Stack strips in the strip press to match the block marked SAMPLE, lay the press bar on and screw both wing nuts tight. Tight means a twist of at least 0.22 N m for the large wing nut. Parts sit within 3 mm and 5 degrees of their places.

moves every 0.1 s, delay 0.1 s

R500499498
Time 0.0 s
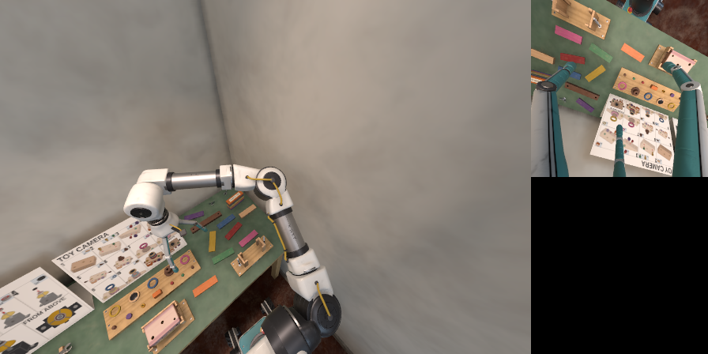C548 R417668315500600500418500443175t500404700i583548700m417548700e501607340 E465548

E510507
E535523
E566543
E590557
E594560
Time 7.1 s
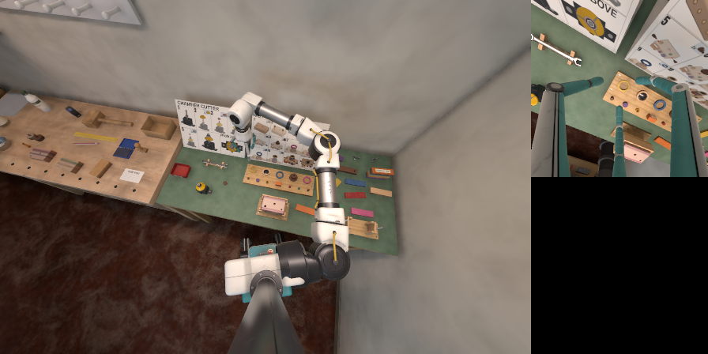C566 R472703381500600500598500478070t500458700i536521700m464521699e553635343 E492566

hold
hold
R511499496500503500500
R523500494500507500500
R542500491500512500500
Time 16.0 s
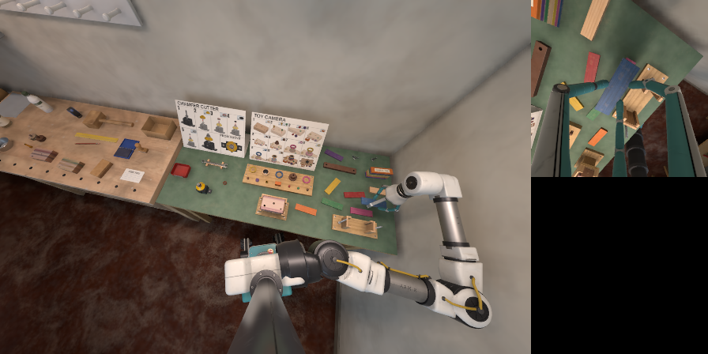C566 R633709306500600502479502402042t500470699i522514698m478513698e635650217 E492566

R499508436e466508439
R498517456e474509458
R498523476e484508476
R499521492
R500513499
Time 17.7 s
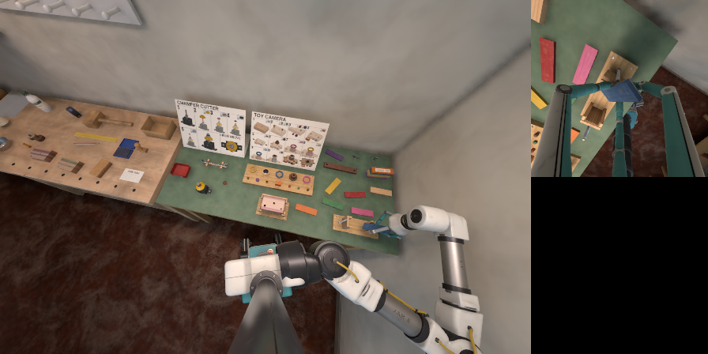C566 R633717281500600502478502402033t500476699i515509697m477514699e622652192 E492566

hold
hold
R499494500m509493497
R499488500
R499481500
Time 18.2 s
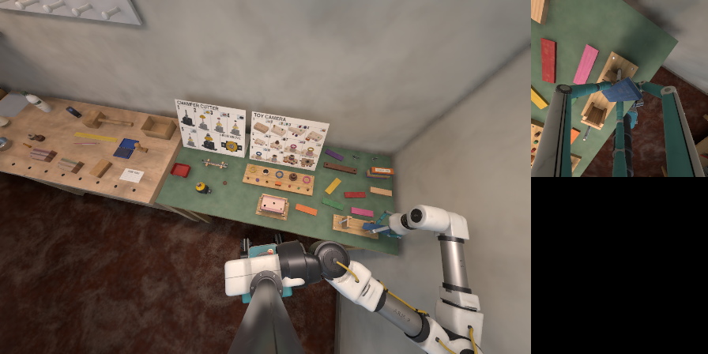C566 R633716281500600502478502402032t500476699i515509697m478514699e622652192 E492566

R498476501e503495503
R498468504e506494507
R498465510500499500500e509484511
R497473525501496500500e515476522
R496488541501493500500e522481535
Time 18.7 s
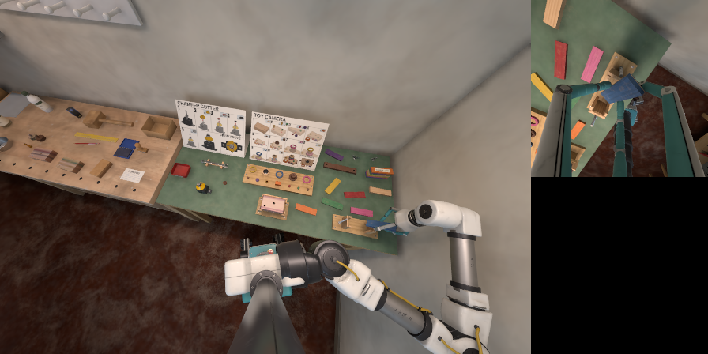C566 R633705284500600502478502402032t500476699i515509697m479515699e624650194 E492566

R494500557503490499500e527493549
R494505567504487499500e528501557
R493506571504486498500e526501559
R493507572504485498500e523502562
R492506572505485498500e518502563
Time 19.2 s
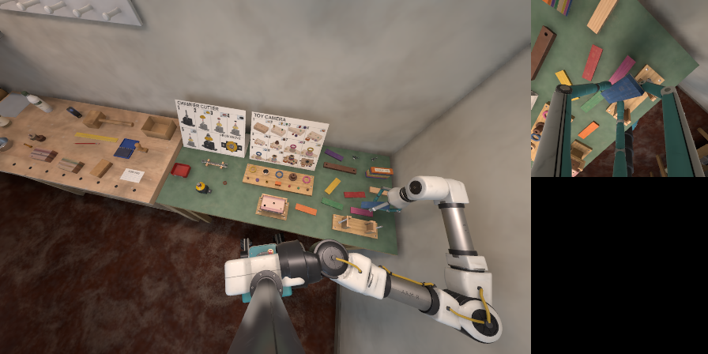C566 R631705307500600506493506400032t500476699i515509697m479515699e634645214 E492566

R492506572505485498500e514501563
R493507571505485497500e510502562
R493508571505485497500e506501562
R493517566504489498500e503502558
R494527557503493499500m507491497e500503550
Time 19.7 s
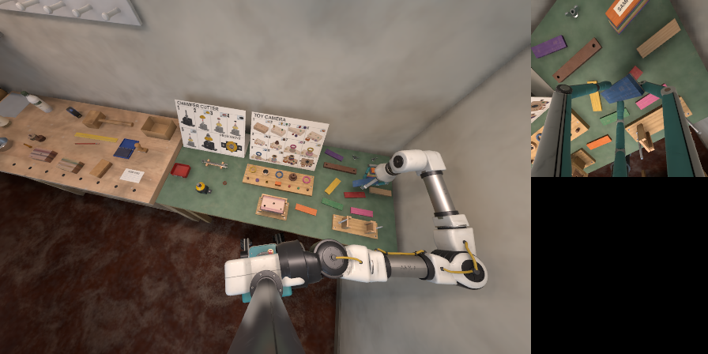C566 R628709342501599512519512402032t500476699i515509697m479515699e641645242 E492566

R496536539502496499500
R498541521
R498536507
R499528500
R499517499
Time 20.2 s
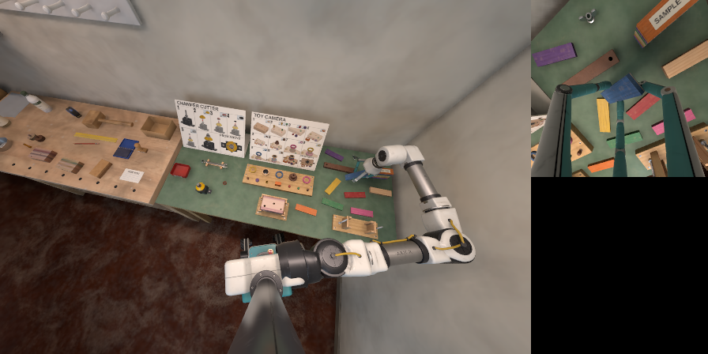C566 R627725355502599514524513404032t500475699i515509697m479515698e640646257 E492566

R499508499
hold
hold
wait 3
R499498497
hold
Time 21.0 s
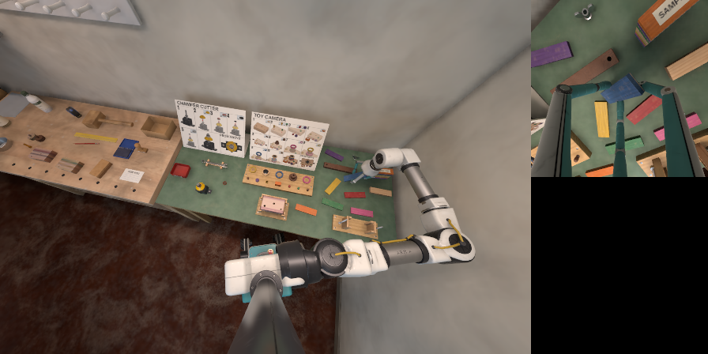C566 R627729355502599514524513404032t500475699i515509697m479515698e640647257 E492566

R499498497
hold
hold
R499503498500504500500
R500508497500507500500m506490498
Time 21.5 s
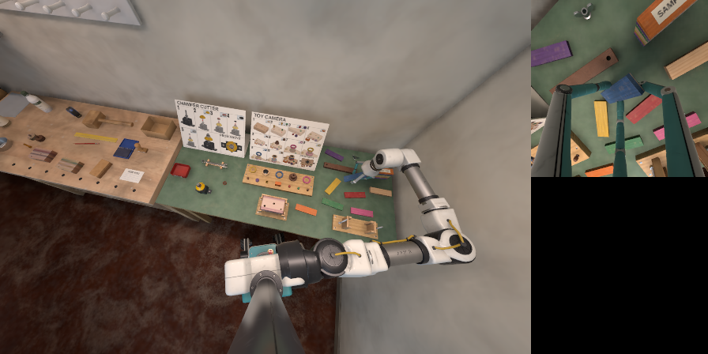C566 R627728355502599514523513404032t500475699i515509697m479515698e641646257 E492566

R501510496500508500500
R501509496500507500500t500504499m505493498
R500505497500505500500t500502500m502498499
R499503498500504500500t500499500i501500500m501501500
R499500499500501500500t500499500i501501500m500501500
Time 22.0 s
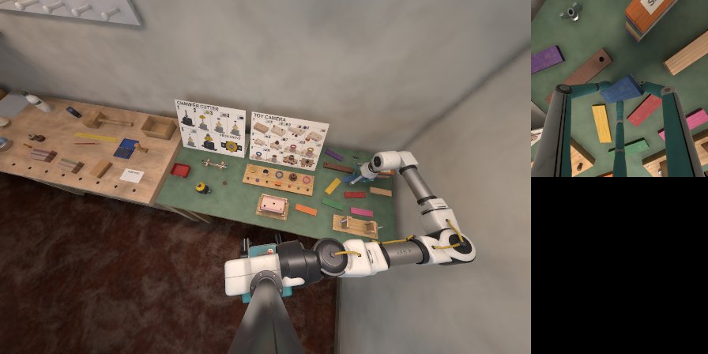C566 R628733354503599514513513402033t500475699i515509697m478515699e641646256 E492566

R500499500499498500500t500498500i502501500m499501500
R501499500496494500500t500498500i503502500m498501500
R501500501493490501500t500494500i507504501m495502500
R502501502492488501500t500489500i515508502m489505500
R505502501492488501500t500488500i516509502m488505500
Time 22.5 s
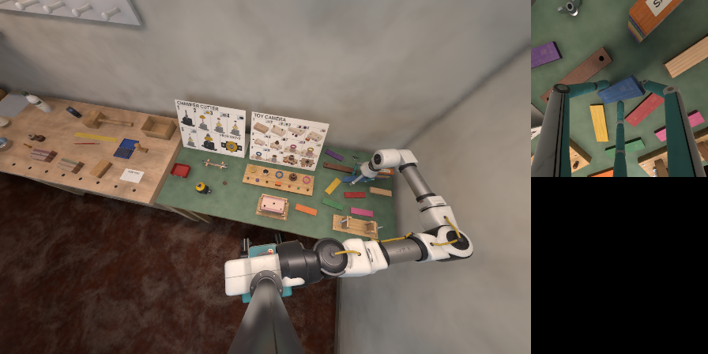C566 R629733354501600509520508402044t500469699i520512697m474517699e640647259 E492566

R507503500493490501500i512507501m492503500
R509504498495493501500
R509506498497496500500
R510507497m500500501
R510506496
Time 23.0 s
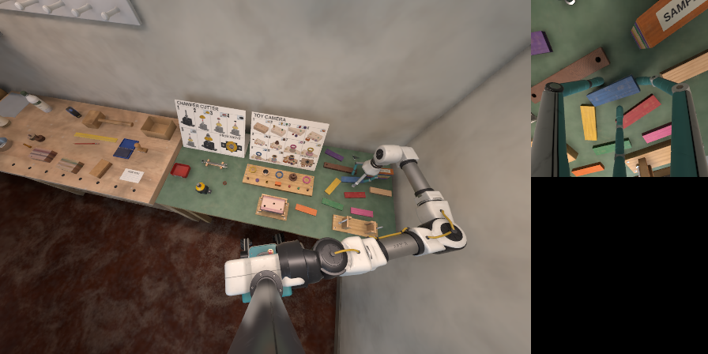C566 R632736353500600500532500405069t500459699i535520699m465521699e639648265 E492566

R511506496
R511506496i501500501
R510506497
R508505497
R507504497
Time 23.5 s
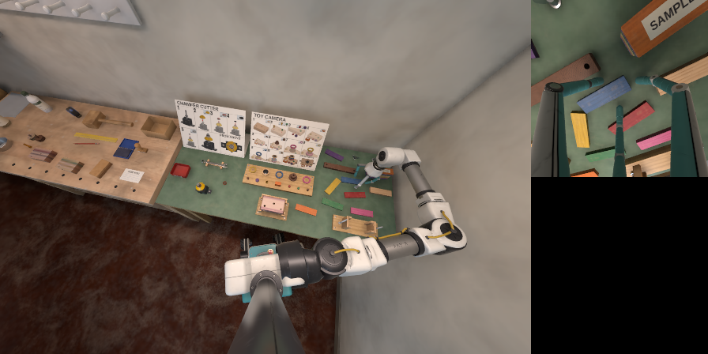C566 R637739353500600500532500405070t500459699i536521700m464521700e639648264 E492566

R505503498
R504502498
hold
hold
hold
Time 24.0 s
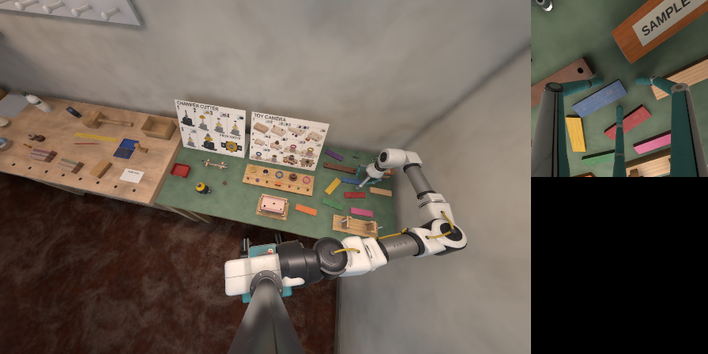C566 R639741352500600500532500405070t500459699i536520700m464521700e639648264 E492566

hold
R494491499
R489485500500501500500
R483485501500511500500
R480491501500521500500
R478497501500529500500
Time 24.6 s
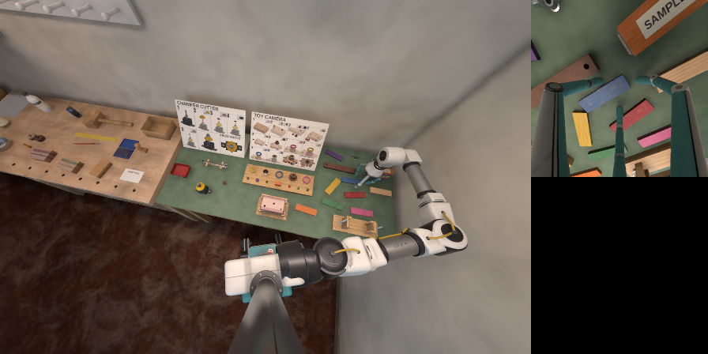C566 R636737352500600500525500403070t500459699i536520700m464521700e640648264 E492566

R478500501500531500500
R481500500500528500500
R485499500500522500500
R491499500500513500500
R495499499500507500500
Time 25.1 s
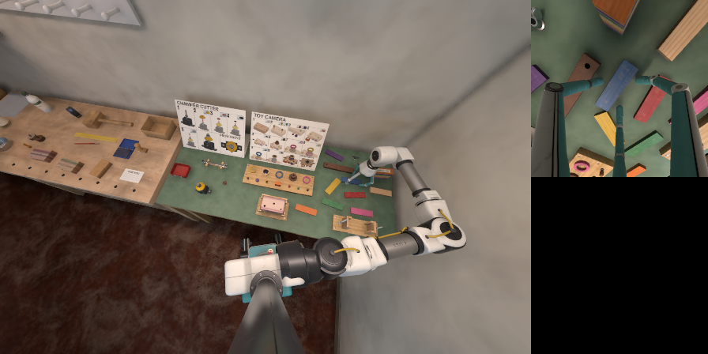C566 R628738353500600500485500401070t500459699i536520700m464521700e639648265 E492566

R497499499
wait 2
R499498499
hold
R499499499t500502501i497499500m502498500
R499504499t500508501i492496500m507495500
R498510499t500512501i489494500m511494500
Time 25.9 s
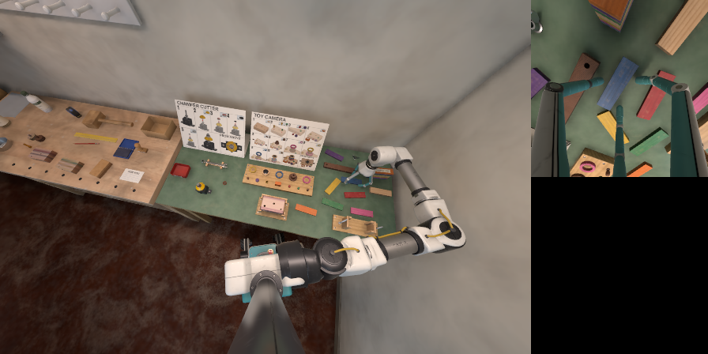C566 R627738353500600500481500402069t500459699i536520700m465521700e639648266 E492566

R498511499t500513500i489494500m511494500
R498507499t500512500i489494500m511494500
R499503499t500505498i495497498m504497498
Rt500508497i493494497m507494497
Ri495493497m505493497
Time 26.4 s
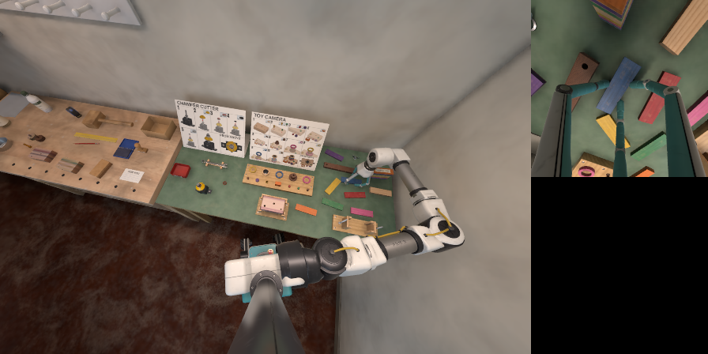C566 R627741353500600500481500402043t500471701i522515700m478515700e639649267 E492566

Ri496493498
Ri497493498m503493498
R499498499
R499489499
R499477499
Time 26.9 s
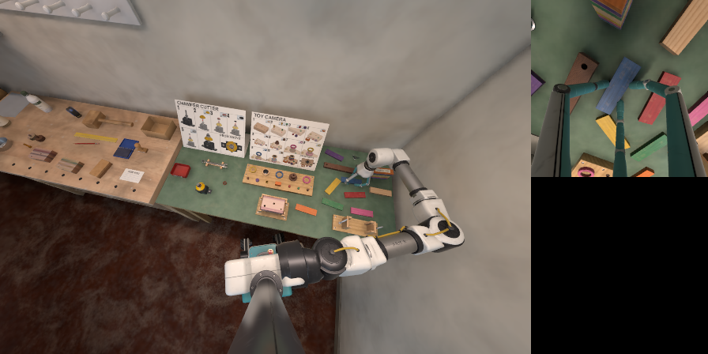C566 R627741353500600500482500402041t500471699i521514698m478514698e639649267 E492566

R499459498i495495499m505495499
R498445495
R497436486
R496435475
R494445458e505498463
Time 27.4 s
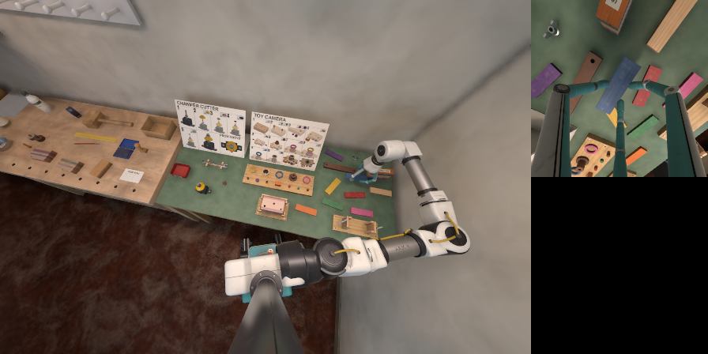C566 R627722351500600500481500402040t500471699i520515699m479515698e640647263 E492566

R492459444500500500500e504502450
R490477433
R489489428500501500500
R489496426500501500500
R489498426e487501425
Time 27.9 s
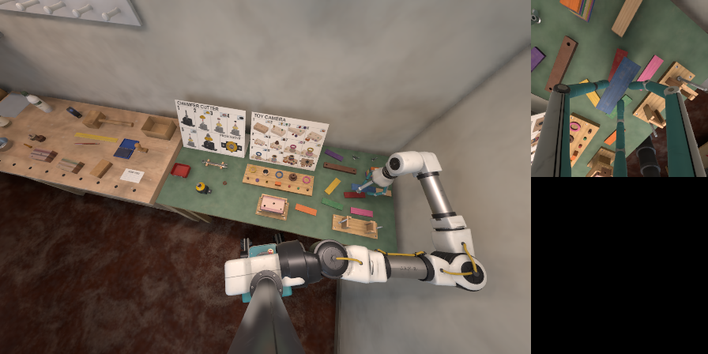C566 R624709326501600501481501402040t500471699i520515699m480515698e640647241 E492566

R489498426500501501500e481502425
R489500427500501501500e475504424
R489505431e471505429
R490512439e469507436
R493520458e476507456
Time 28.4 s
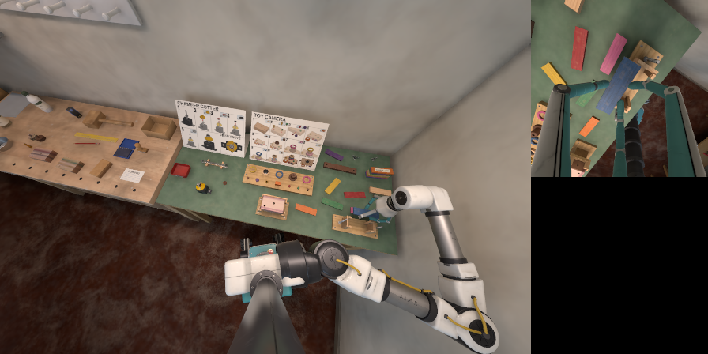C566 R620709297501600502480503402040t500471699i520515699m480515698e632647208 E492566

R496525478i497494498m503494498e486506476
R498519493
R499511499
hold
hold
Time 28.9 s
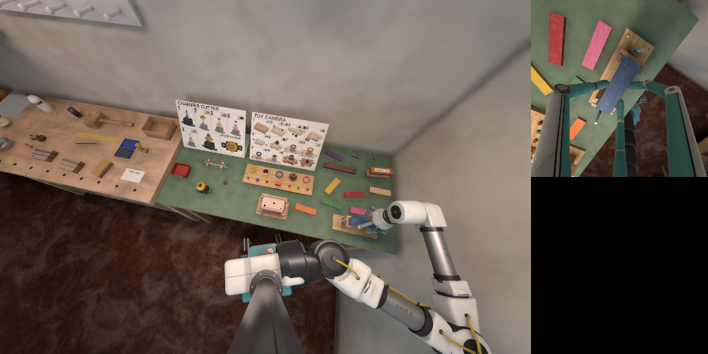C566 R618718287500600502480502402040t500471699i520514698m479514698e625650196 E492566

R499499501
hold
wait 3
R498499501
R498499502
Ri498493499m502494499
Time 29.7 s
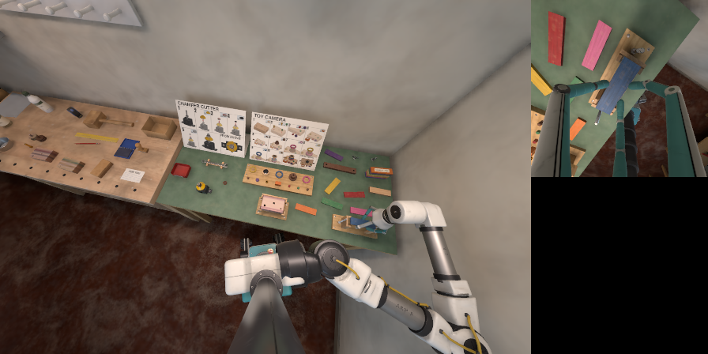C566 R618719287500600502480502402040t500471699i520514698m479514698e626650197 E492566

hold
Ri496495499m504495499
R499499500
hold
R499502500
